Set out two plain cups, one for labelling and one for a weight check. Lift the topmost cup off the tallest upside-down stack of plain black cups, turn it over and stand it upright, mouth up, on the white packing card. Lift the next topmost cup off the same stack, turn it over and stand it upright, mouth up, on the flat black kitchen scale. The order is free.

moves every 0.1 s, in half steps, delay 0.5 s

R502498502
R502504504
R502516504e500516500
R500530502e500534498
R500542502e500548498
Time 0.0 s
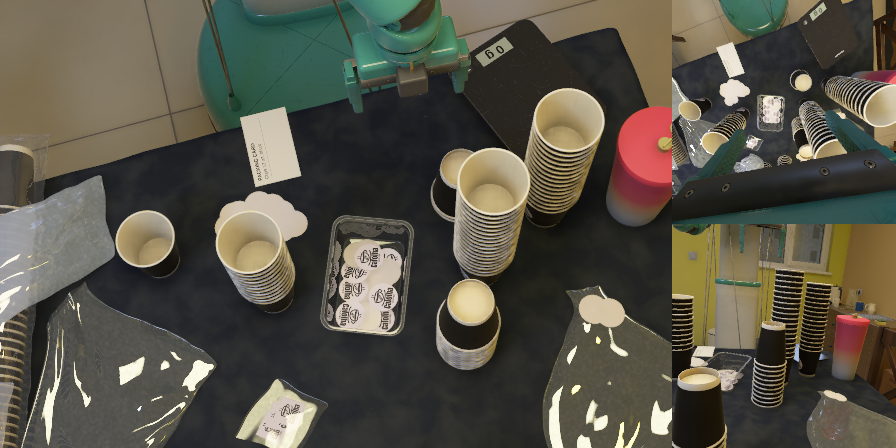C569 R496799402500600500599500516110e450742429

R502552502e500552500
R502560504e502552502
R500554504e500550500
R500546504e500548500
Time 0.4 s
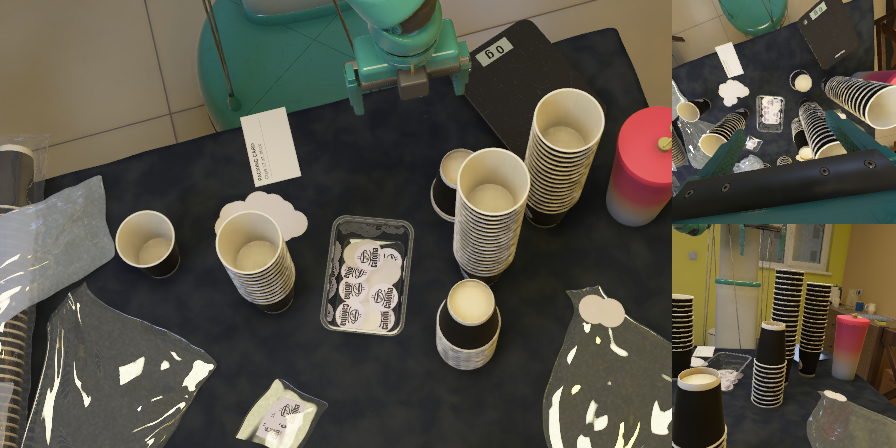C569 R497801402500600500599500516110e450743430

R502542502e502546500
R502540502e502544498
R502530502e502540498
R500516502e502524498
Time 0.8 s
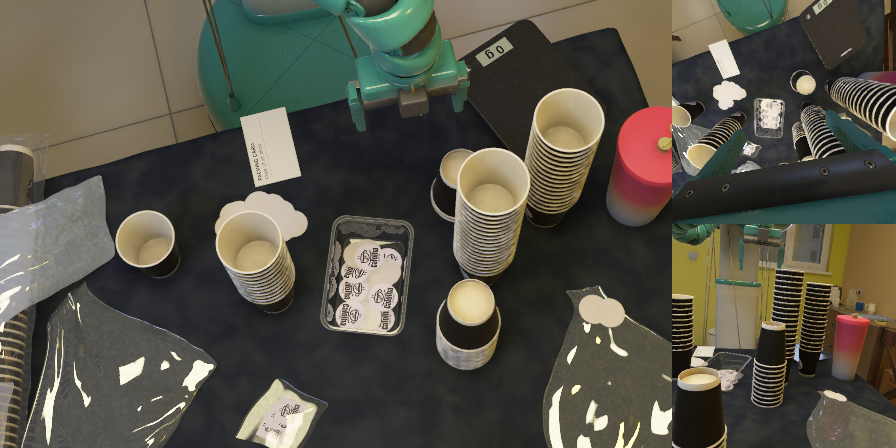C569 R497814402500600501599500516110e450754430

hold
hold
hold
hold
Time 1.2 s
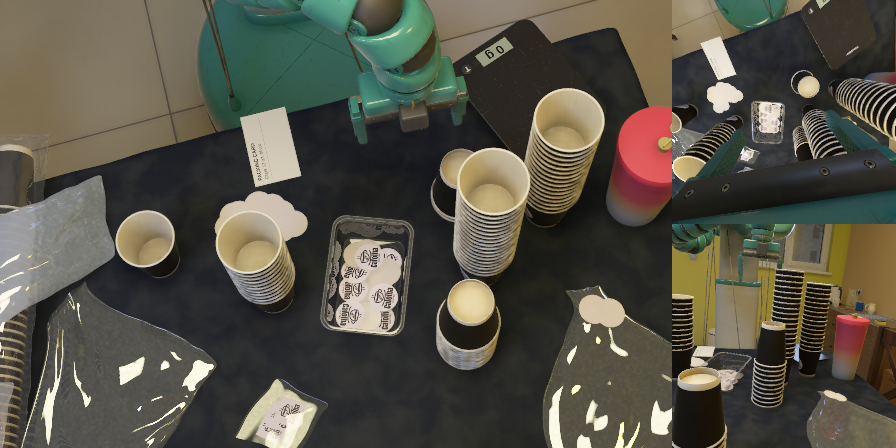C569 R497823402500600500599500516110e450764430

R502502500500500498479
R499514486504496494500
R496530468507490486500
R493544448509486477500
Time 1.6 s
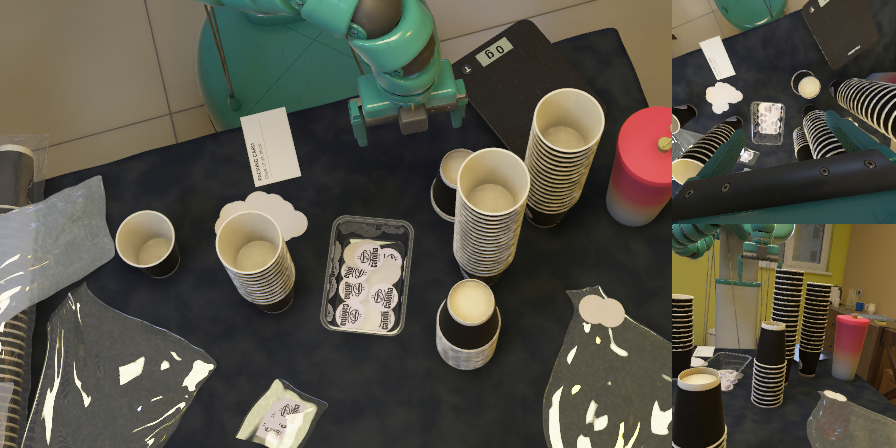C569 R496825402500600500599500517110e450767429

R490550430508484471500
R483550413506484470500
R476546405502486470500
R476534403498490470500
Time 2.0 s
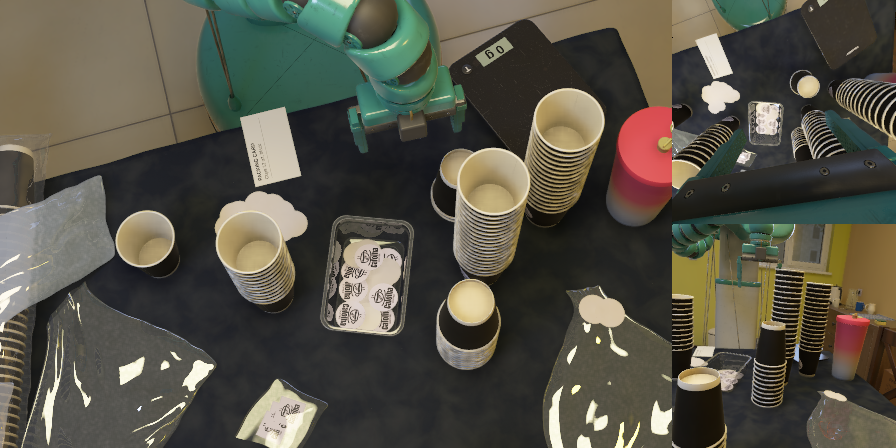C569 R496827400503600502598496519110e449768428

R481520407496494468500
R491500412492494462500
R499488420487494457500e454526463
R504482436482498459500
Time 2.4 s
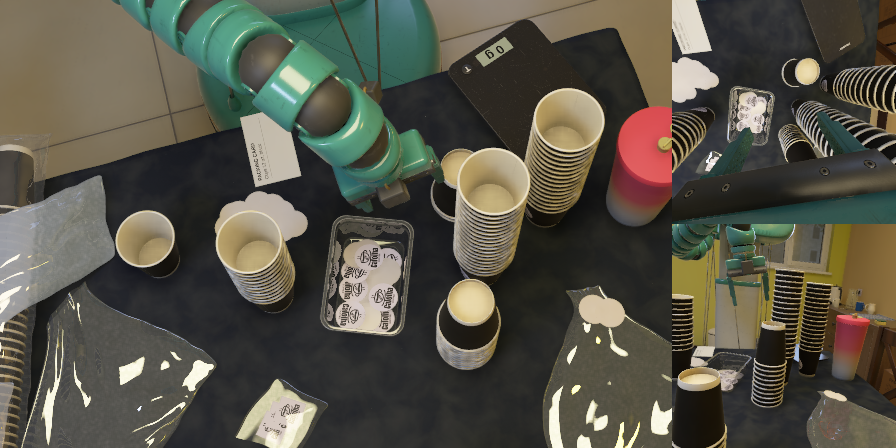C569 R493837383523597510592475529089e441778417

R505478452474502463500
R508478467470506472500
R509482479471510480500
R511484489471512486500
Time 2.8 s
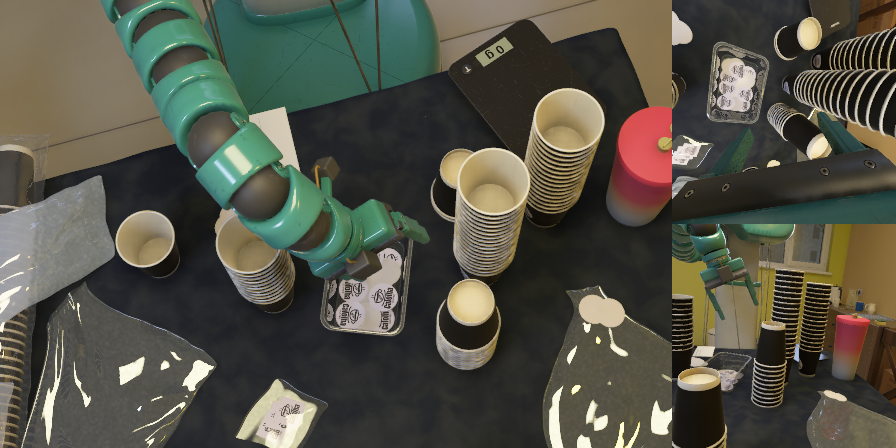C569 R490840364546588509581453535089e432786406

R510486493469514490500
R508486496467516492500
R508488498466520494500
R506490502462522496500
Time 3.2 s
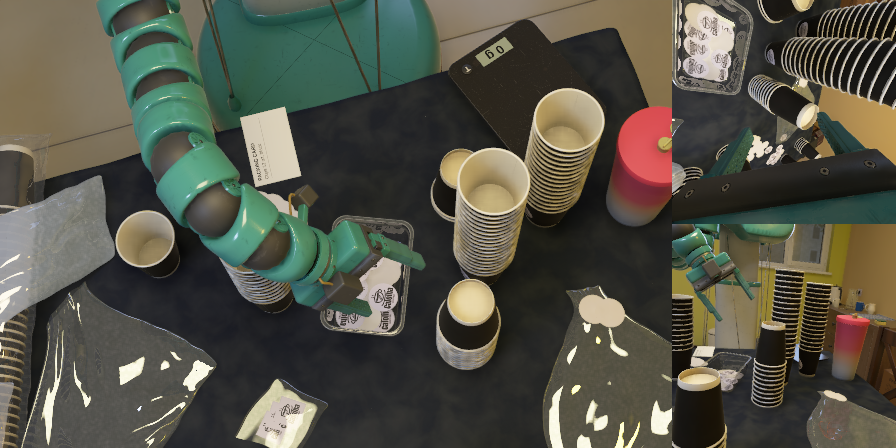C569 R490837354566575494570443543089e424799405

R506492508456524499500
R507492512450524499500
R505496516444522499500
R505502520442518499500
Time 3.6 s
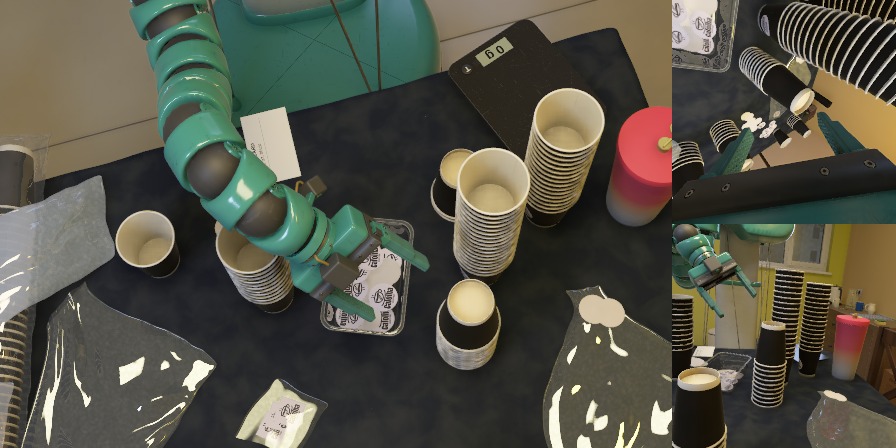C569 R491834352569567471571448548089e429815415

R505510524442514501500e507602588
R506516526444506499500
R506518526446500499500
R503520524450494497500
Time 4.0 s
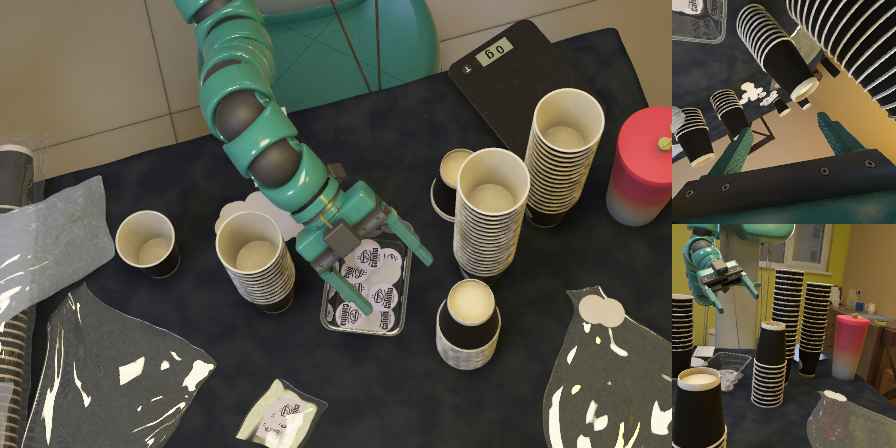C569 R492833353562550440579464551089e441832432

R505526524454490499500
R505526520460488500500
R503530518468488500500
R503528514476490501500
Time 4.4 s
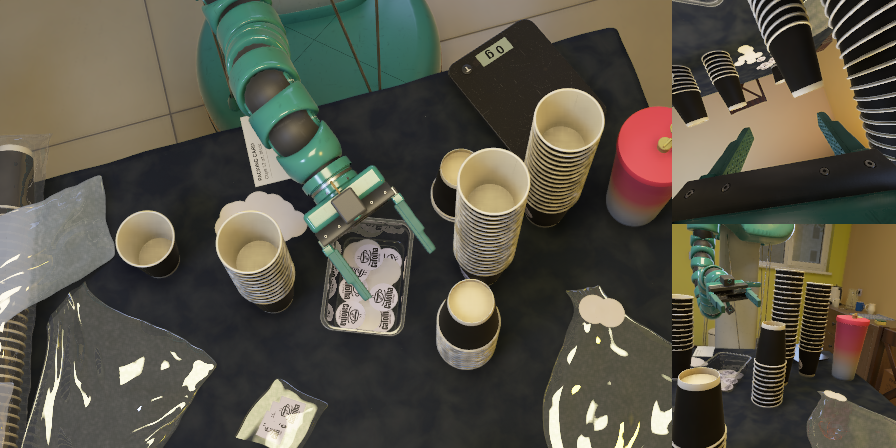C569 R492836358557522421582486555089e443853450

R500522508484492503500
R502518506490494503500
R502514506492496504500
R502512504
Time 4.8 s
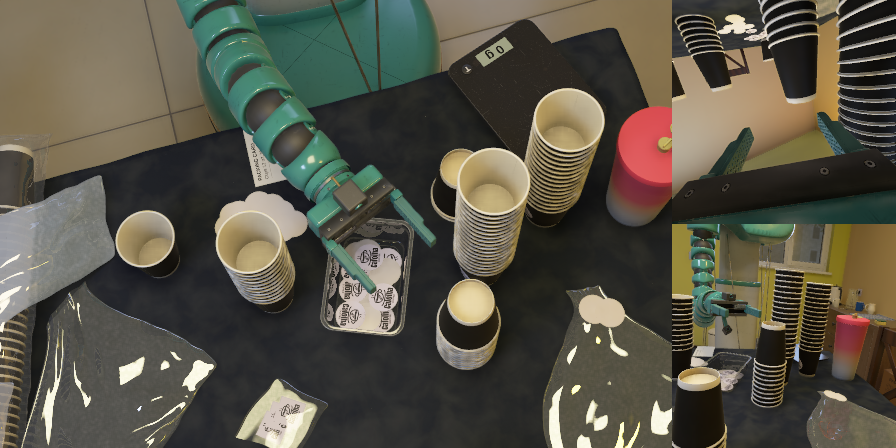C569 R493841362562500421579503562089e432867457

R504512504
R504508502500500502500
hold
R502500504
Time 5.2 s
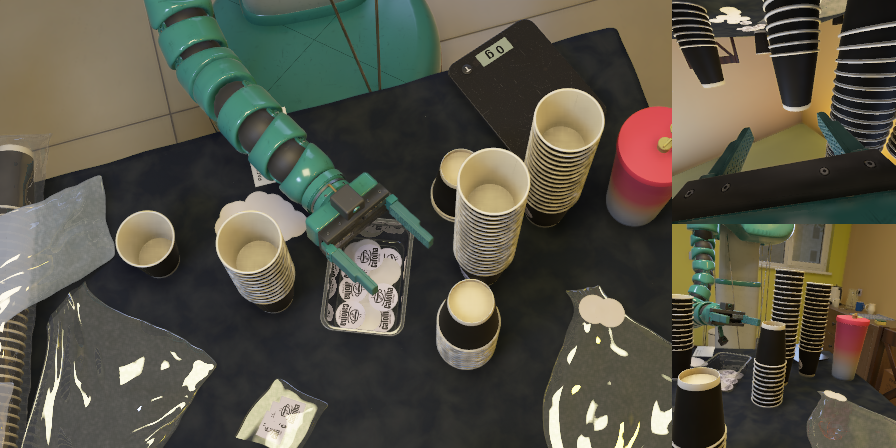C569 R493847364567490426574514566089e420869455

R502500504498500500500
hold
hold
hold
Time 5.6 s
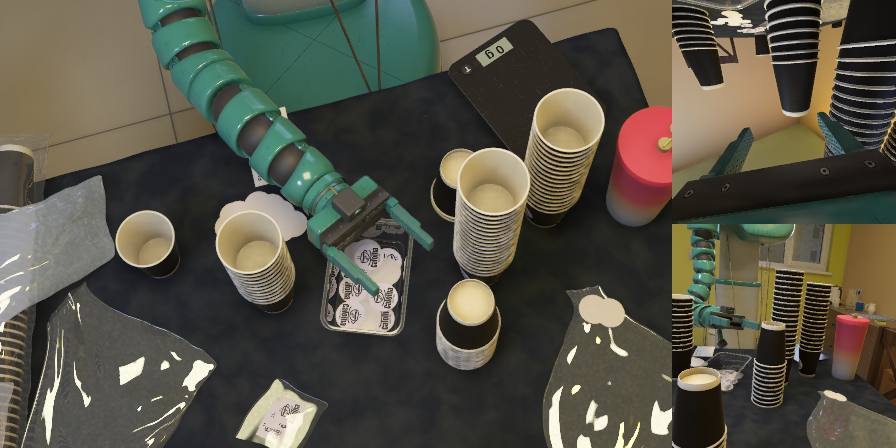C569 R493849364568491427573516566089e417868454

hold
hold
R502496504
hold
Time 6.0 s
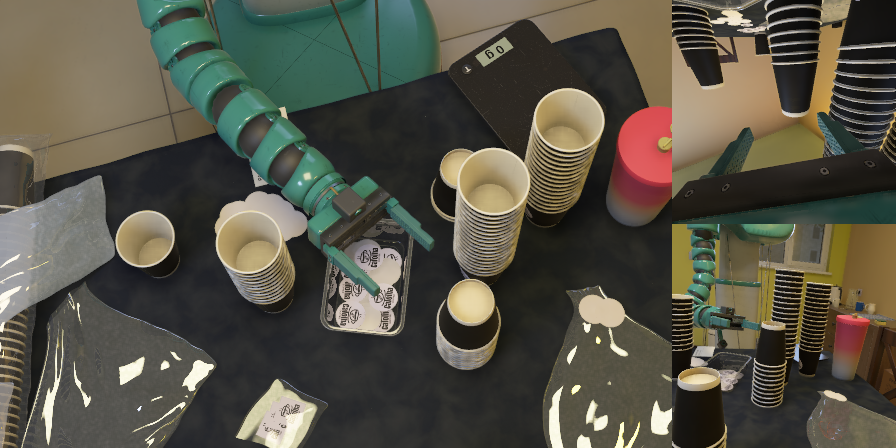C569 R493850364568490427573516566089e417868454

R502496504
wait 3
R514502491506494500495
R529502480510486499500
R545498473514482501500
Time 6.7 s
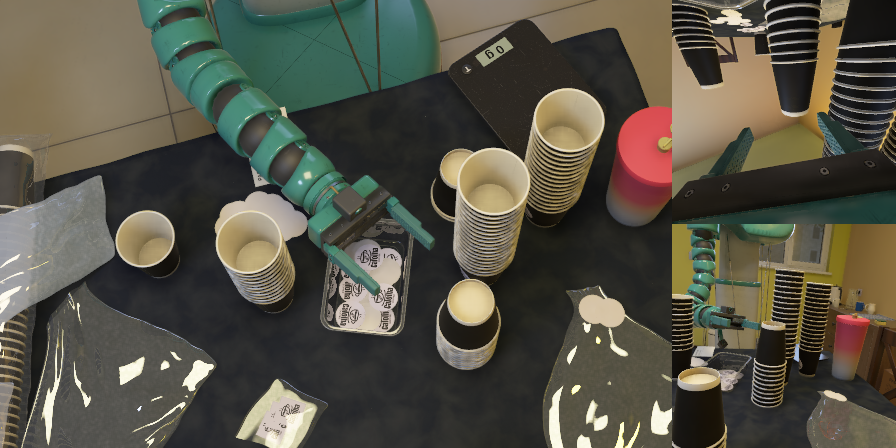C569 R494849364568490427573516566089e417868454

R552498469520480503500
R552498471526480504500
R551498473526484506500
R549514473518490507500
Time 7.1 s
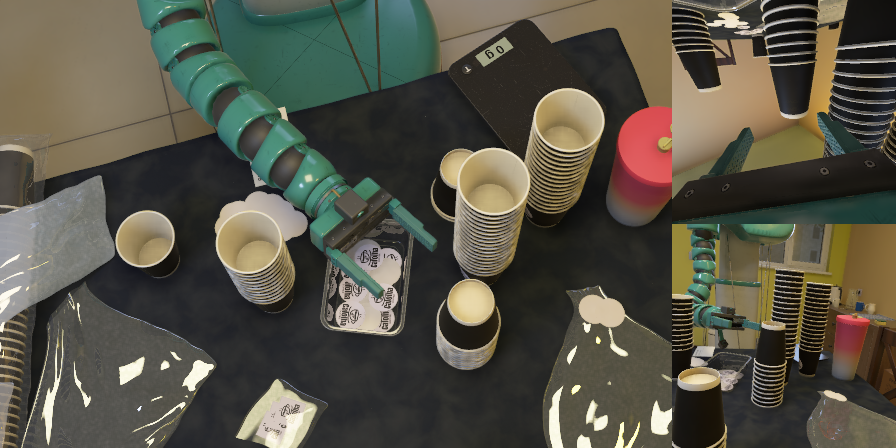C569 R495850363570492429571514569089e417867453

R548528471510494505500
R541536474
R531532480
R521528489
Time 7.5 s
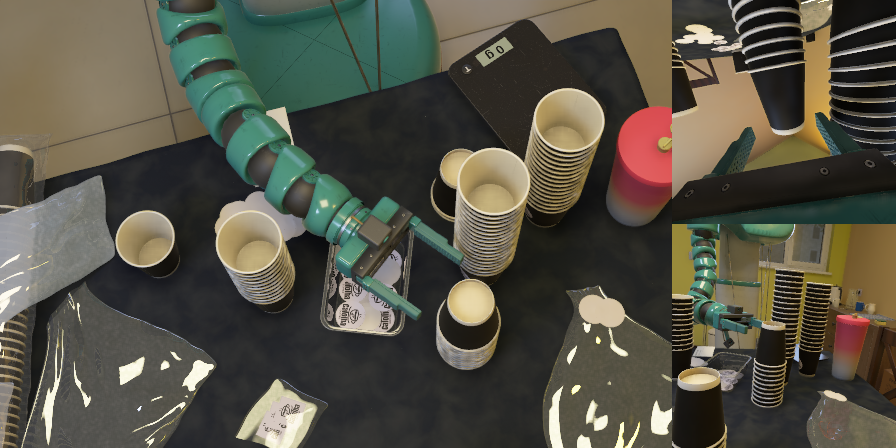C569 R506849356579503439561504579084e426861443

R514518493
R506512498
hold
R502498502
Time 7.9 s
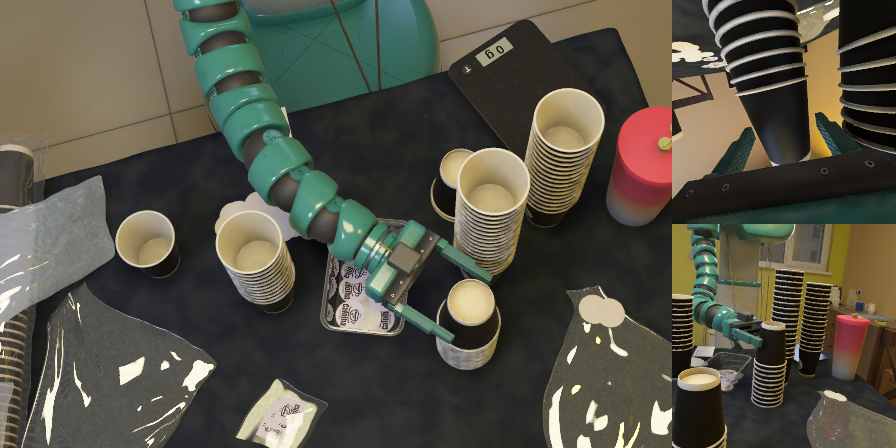C569 R515855350582509443557500582084e436856435

R502498502
R502498502500500500497
hold
R500498502
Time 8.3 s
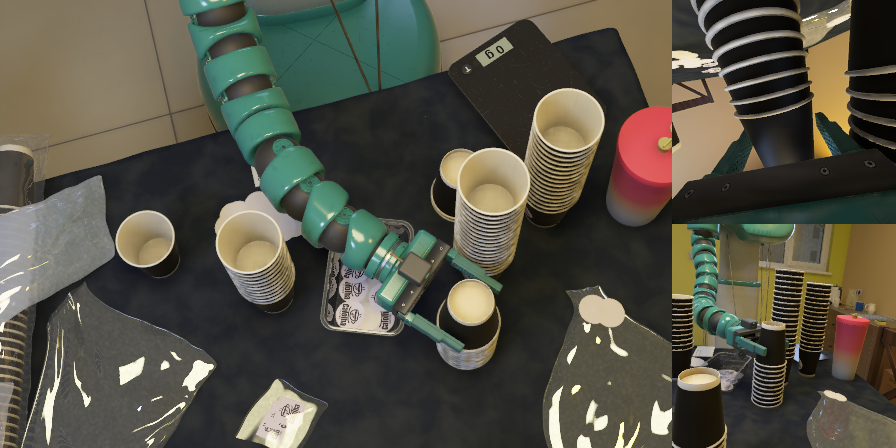C569 R518859348582509443557500582084e440856434

hold
hold
R500498502500500500497
hold
R500498502500500500497
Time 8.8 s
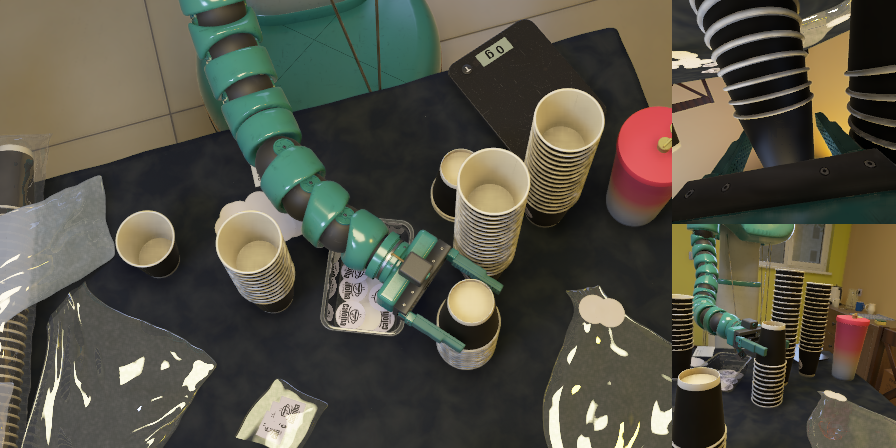C569 R518859348582509443557500582084e440856434

hold
R502498502500500500497
hold
hold
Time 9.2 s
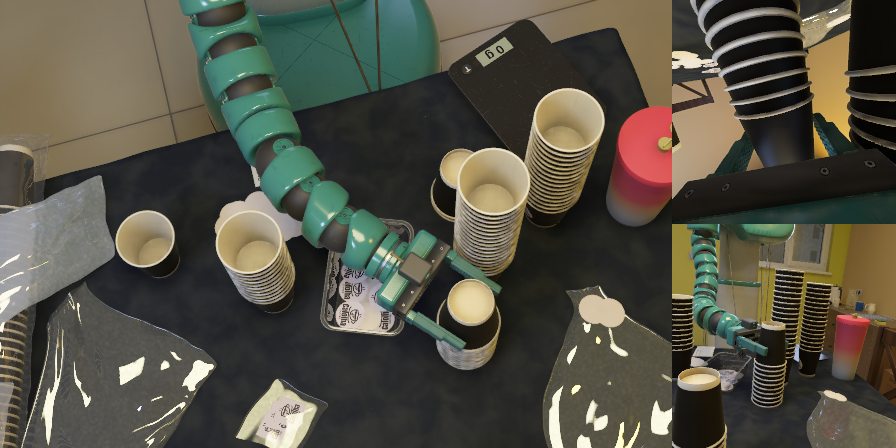C569 R518859348582509443557500582078e440856434

hold
R502490504
R502480504
R502466502
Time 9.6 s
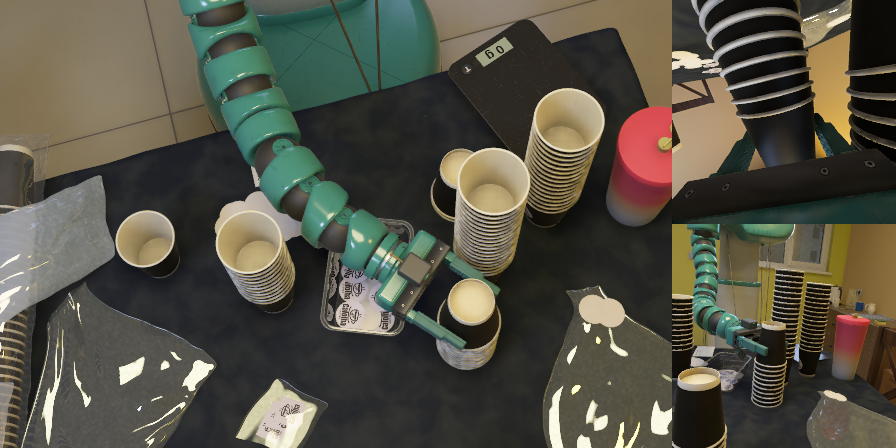C569 R518859348582509443557499582074e440856434

R500454502
R500448502
R502452504
R500458502
R502468502498500500500
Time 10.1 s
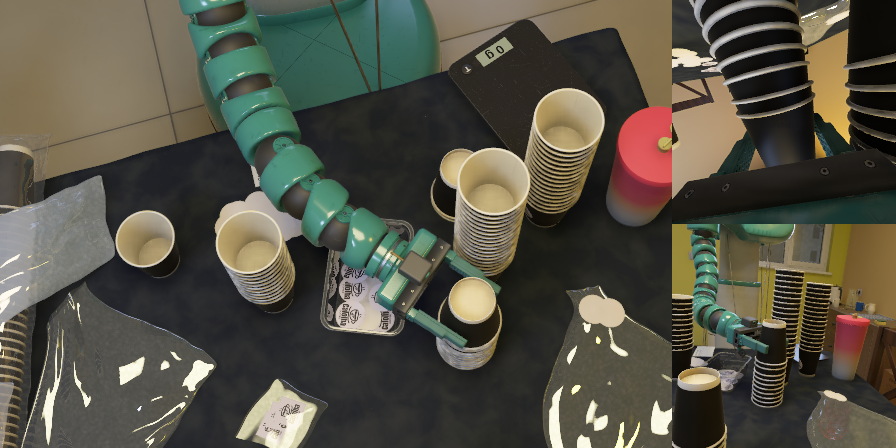C569 R518857348582509443557500582074e440855434

R500478502
R502486504
R502492504
hold
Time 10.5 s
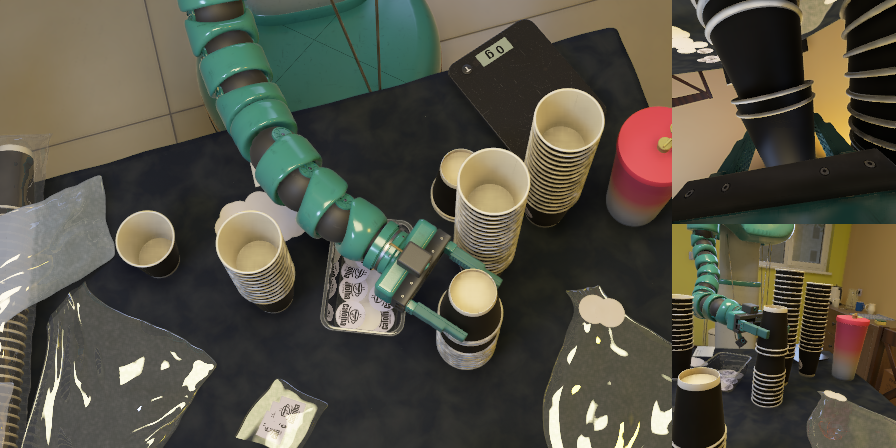C569 R518848348581509443558499582074e439851433

hold
hold
hold
hold
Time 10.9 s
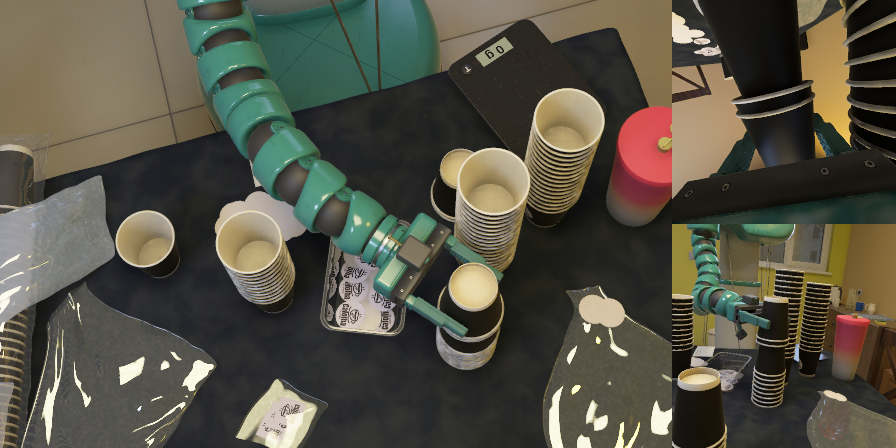C569 R518842348581509443558500582074e438848432

R500502502
R500510502
R502518502
R502524502
R500528502
R500528502
R502522504
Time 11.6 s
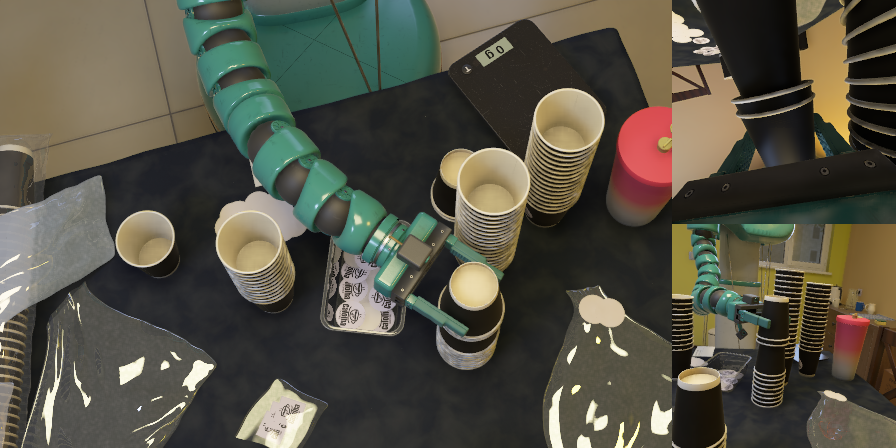C569 R518842348581509443558500582073e438848432

R500514502
R500508502
hold
R502498502
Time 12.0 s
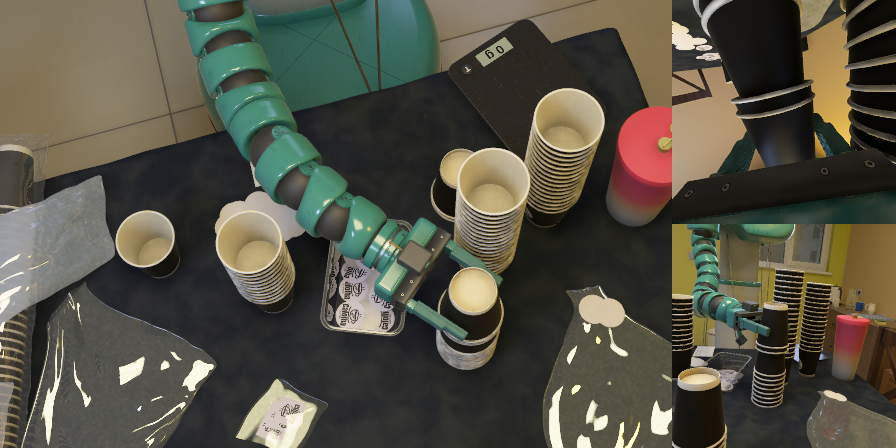C569 R518847348581509443558500582073e439851433

hold
hold
hold
R500498502500500500496
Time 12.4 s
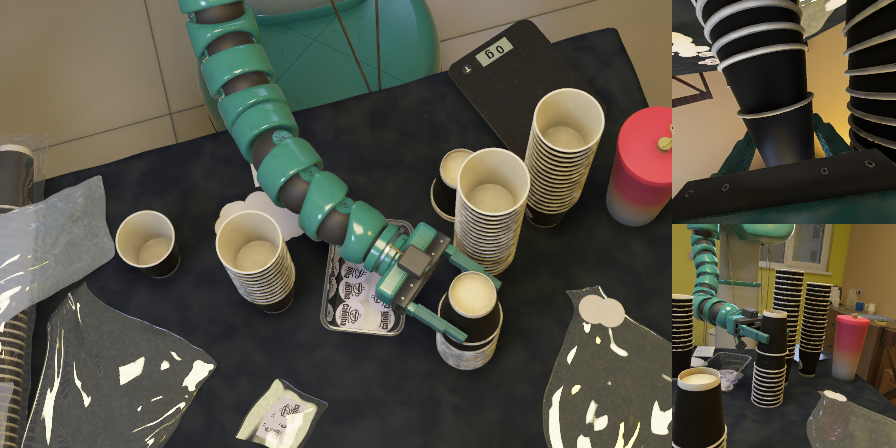C569 R518851348581509443558500582072e439853434

hold
R500498502500500500496
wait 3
R502490504
R502474504498502500500
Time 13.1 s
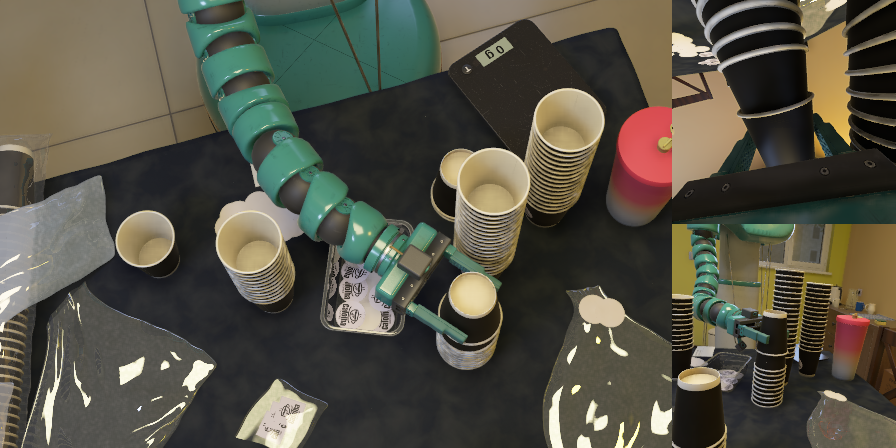C569 R518851348581509443558500582072e439853434

R502452504
R506430502502500500497
R500418502500500500509
R482422507490504505500
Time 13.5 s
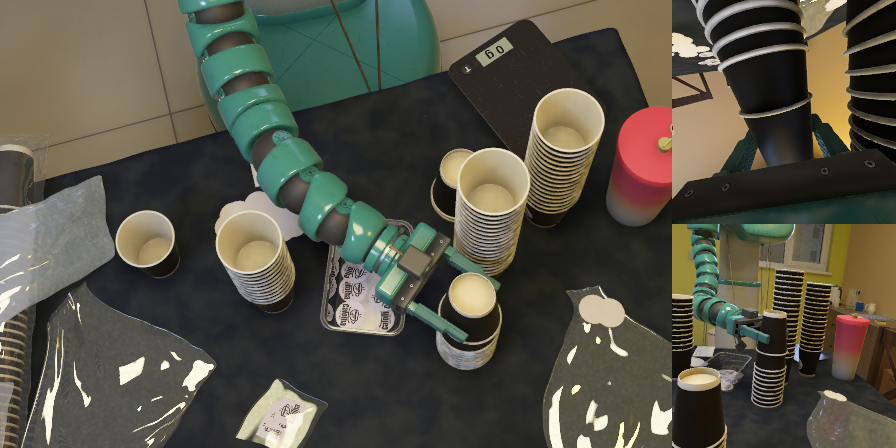C569 R518851348581509443558500582069e439853434

R457442519475510510500
R434470536459514516500
R423494551449514521490e407528550
R426504568445510521500e401536558
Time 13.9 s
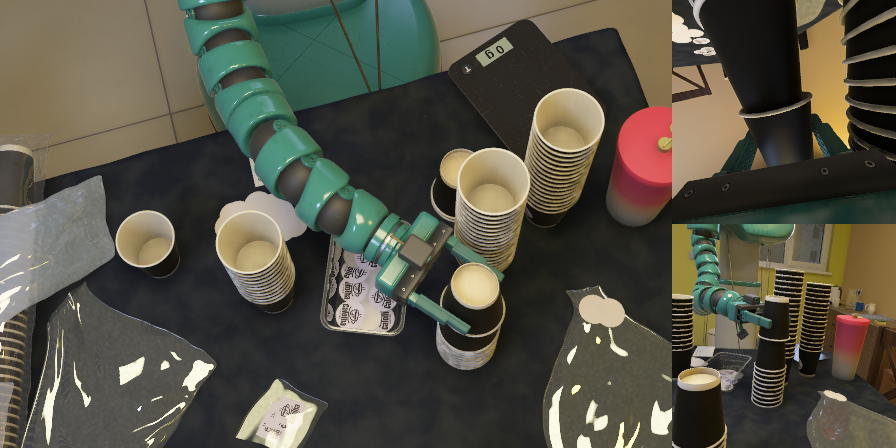C569 R518839348581509442558500581069e439849432

R437510586443506525500e405538560
R454516599443502527500
R476518606446498529504
R492510573465496520500
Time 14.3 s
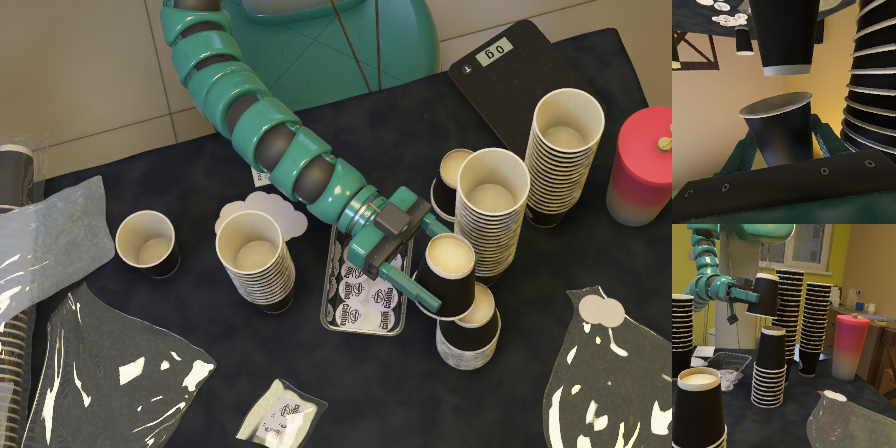C569 R507830353575503434563523574068e430846435

R502504528486496509500
hold
R500502502498500500500
hold
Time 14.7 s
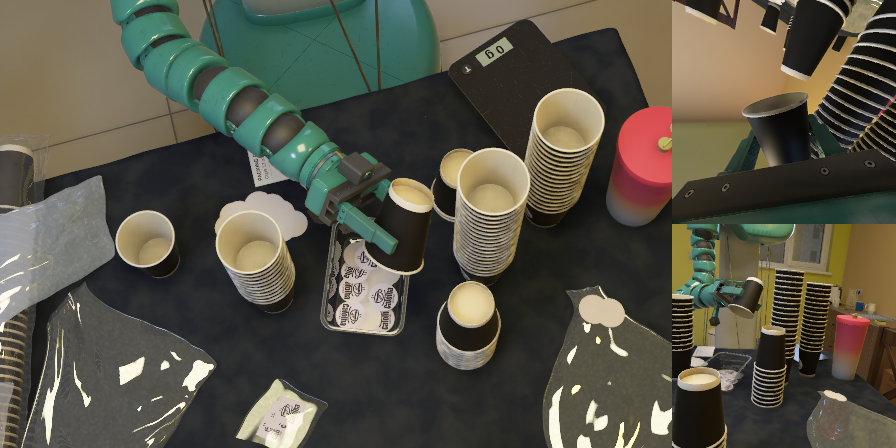C569 R495832372573491432557561554061e410854448

R500498502
hold
hold
hold
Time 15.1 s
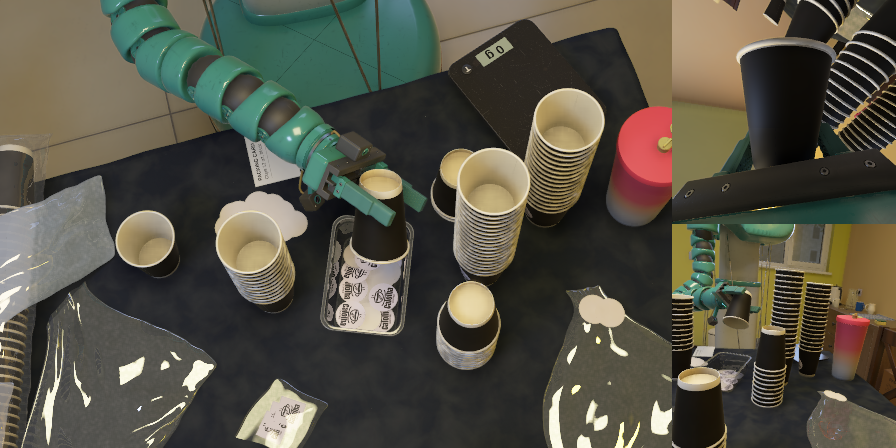C569 R495834377575489435552571548068e406856453

hold
hold
hold
hold
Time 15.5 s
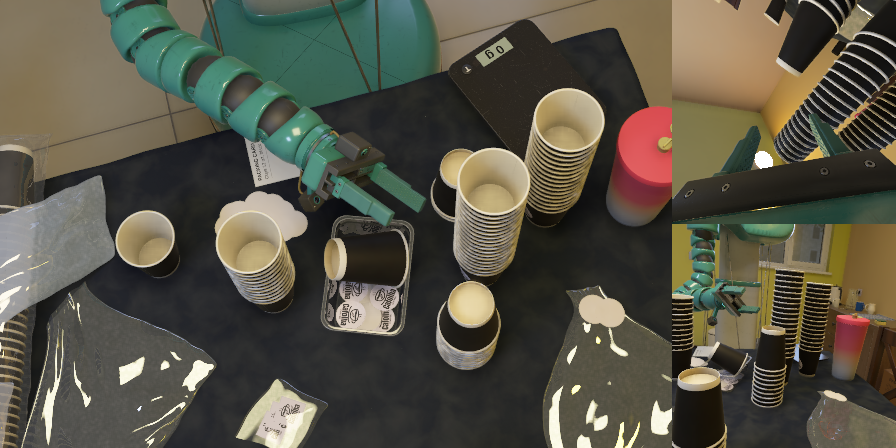C569 R495834377575489435552571548068e405857453

hold
hold
hold
hold
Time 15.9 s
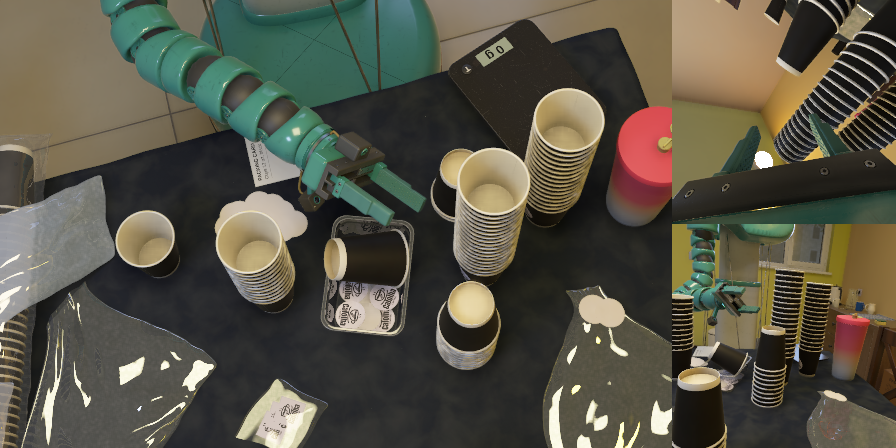C569 R495834377575489435552571548068e406857453

hold
hold
hold
hold
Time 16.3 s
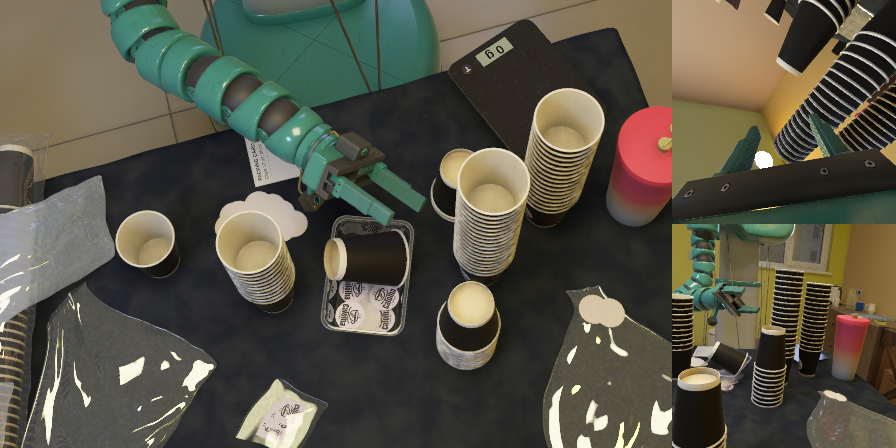C569 R495834377575489435552571548068e406857453

hold
hold
R502496502
R502488502e500488500
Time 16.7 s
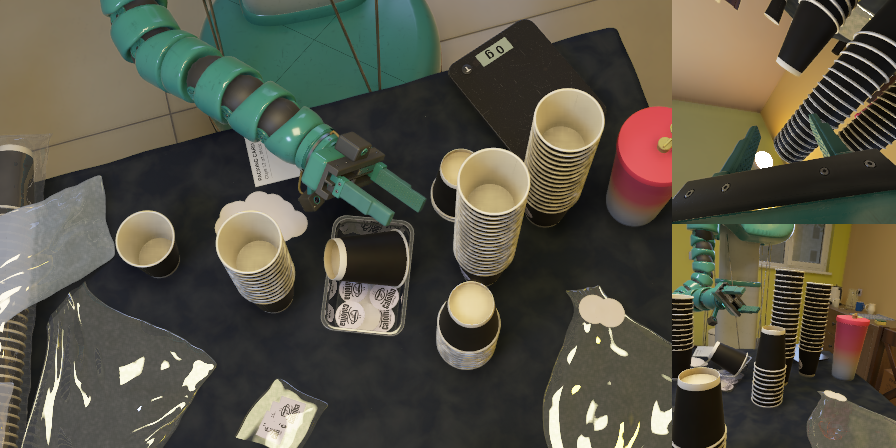C569 R495834377575489435552571548068e406857453

R502474502e500472500
R500458502e498458500
R502446504e500452498
R502444504e500450496
R502454502e500456498
R500460500e500460500
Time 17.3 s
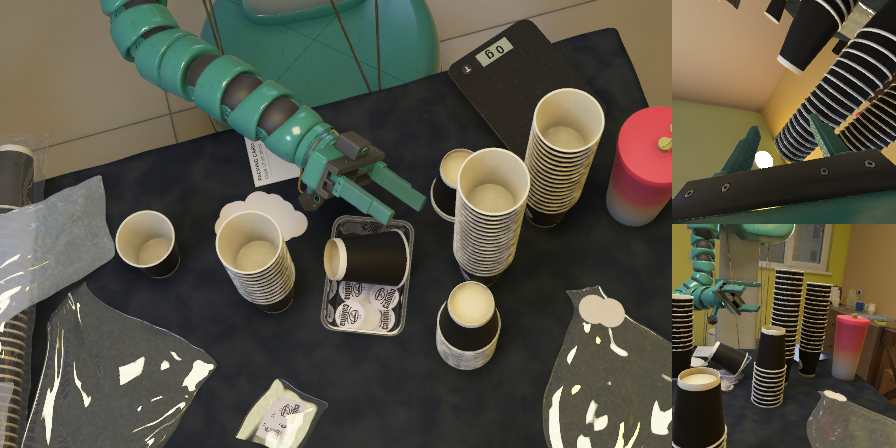C569 R495832377575489435552571548068e406856453

R500458502e500458500
R500456502e498456500
R502464502e500460502
R502480502e500474502
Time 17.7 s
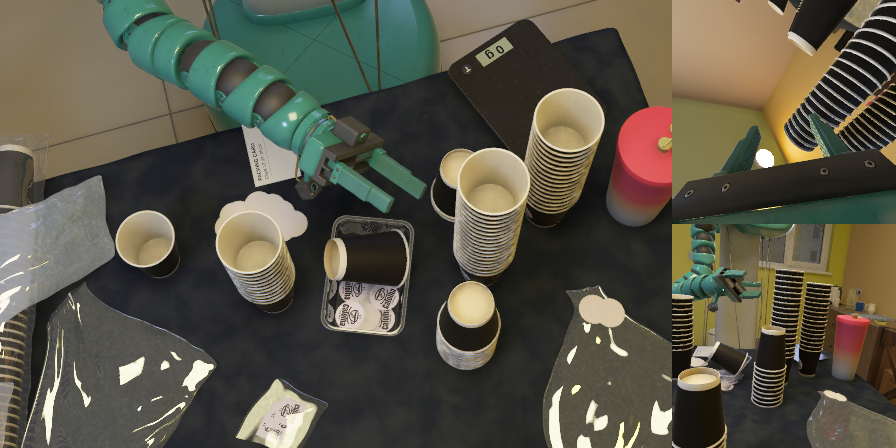C569 R495821378575489435552571548068e406846453

R502494504e498490502
hold
hold
hold
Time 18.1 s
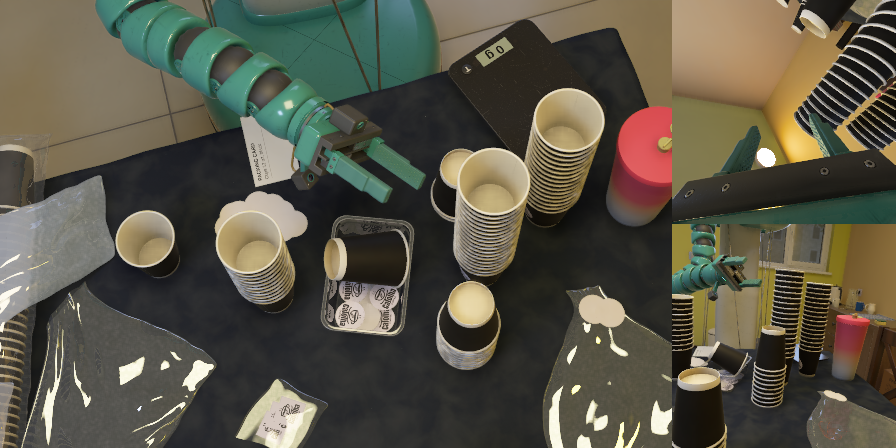C569 R495812377575489435552571548068e406837453

R502500504498500502518
R500514508492504508500
R499534514483508515500
R497554520475512525500
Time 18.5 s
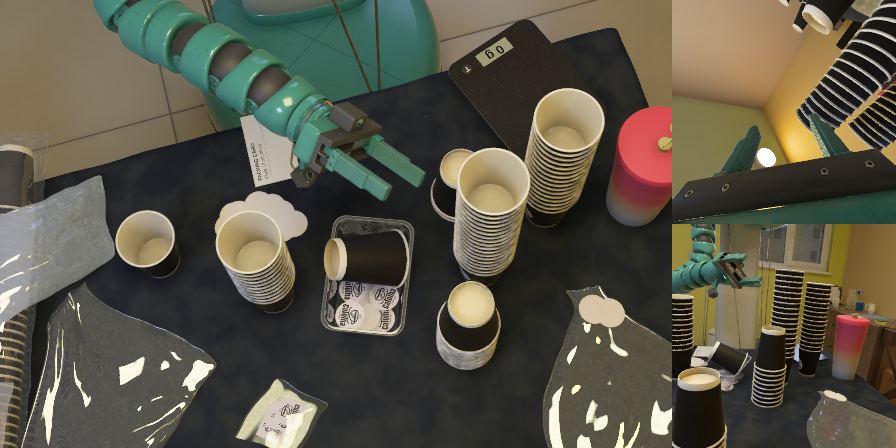C569 R495811377575489435552571548068e405834453

R497570524468514534500
R498574526464518540500
R500578526465520544500
R500574526469522546500
R501566524471522550500
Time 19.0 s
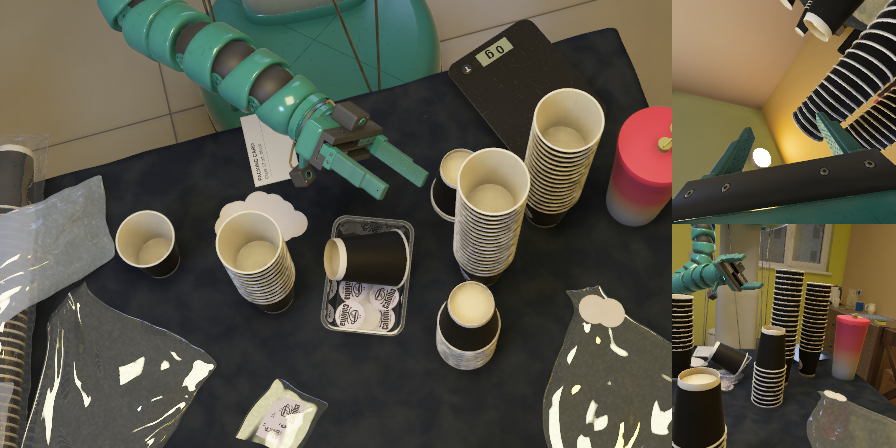C569 R495815379574489433549576542086e406837456

R501556520475522552500
R503550520477522553500
R501542518481520555500
R499536516485518557500e534502530
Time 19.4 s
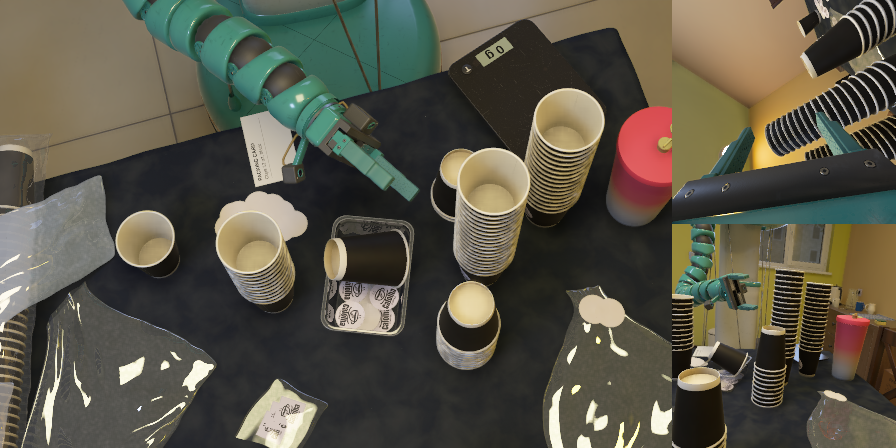C569 R494831384567492427528595515086e412850468

R499526514487516559500
R497522512492514561500
R490518507494510560500
R486516501498506560500
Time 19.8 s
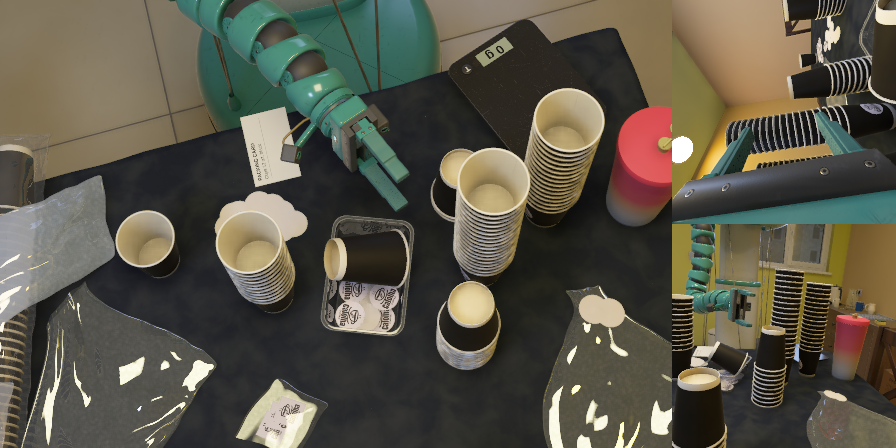C569 R494844388556500417491599494086e421858481

R482514495500502562500e485464451
R476510493502498562500
R469508492504494562500
R465506490504490560500
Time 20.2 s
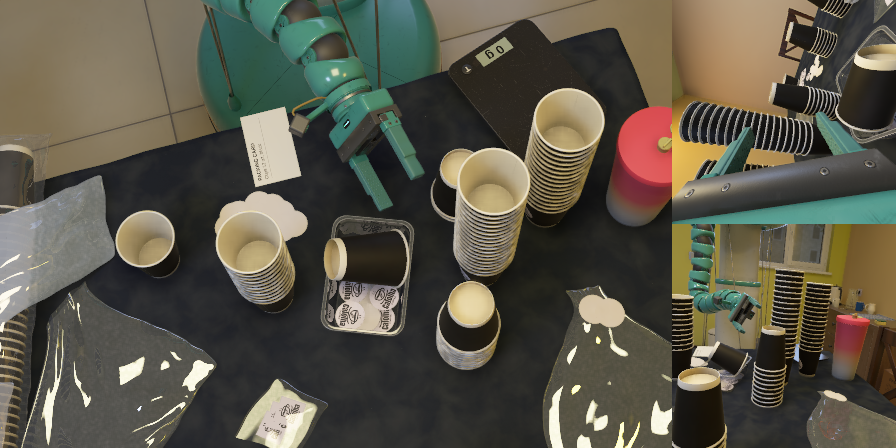C569 R493850391544512411453588489086e426857484

R463506492505488554500
R464508496507488546500
R468506498504490536500
R474504500504492528500
